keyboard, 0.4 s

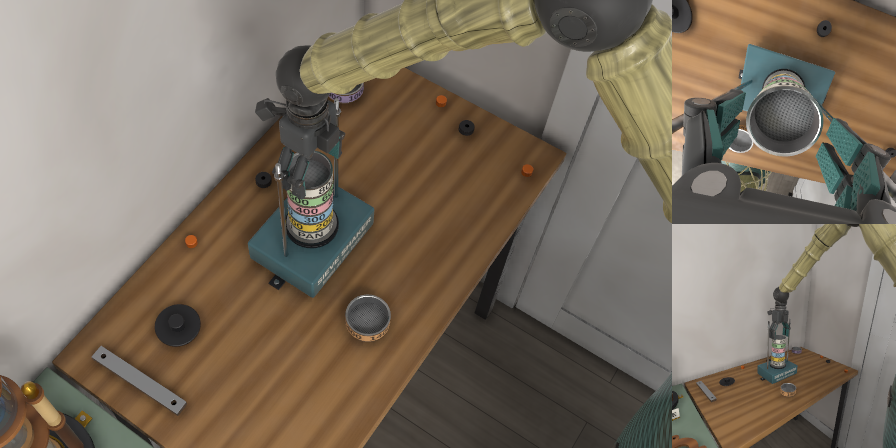R -40 1210 840, 0 100 1, 58 -1 81, 89. Camera 1458, 0 86 52, 100 0 0

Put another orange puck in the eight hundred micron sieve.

> d53 r12 s33 x36
